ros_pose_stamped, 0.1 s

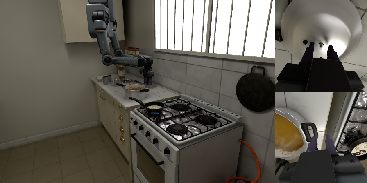R 425 -164 170, 0 0 -100, 74 -67 1, 26. L 411 353 54, -1 0 -100, 54 -84 0, 41. Base. Camera 381 -1776 607, -4 95 -30, 100 3 -4
right_pose: {position: {x: 0.4255, y: -0.1638, z: 0.1704}, orientation: {x: 0.913, y: 0.407, z: 0.001, w: 0.003}}
right_gripper: {position: 0.0263}
left_pose: {position: {x: 0.4107, y: 0.3529, z: 0.0541}, orientation: {x: 0.960, y: 0.280, z: -0.003, w: 0.001}}
left_gripper: {position: 0.0405}
base: {forward: 0.0000, left: 0.0000, turn_left: 0.000}

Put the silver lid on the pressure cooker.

right_pose: {position: {x: 0.4256, y: -0.1638, z: 0.1703}, orientation: {x: 0.913, y: 0.407, z: 0.001, w: 0.002}}
left_pose: {position: {x: 0.4114, y: 0.3536, z: 0.0441}, orientation: {x: 0.960, y: 0.280, z: -0.002, w: 0.001}}
base: {forward: -0.0002, left: -0.0001, turn_left: 0.000}
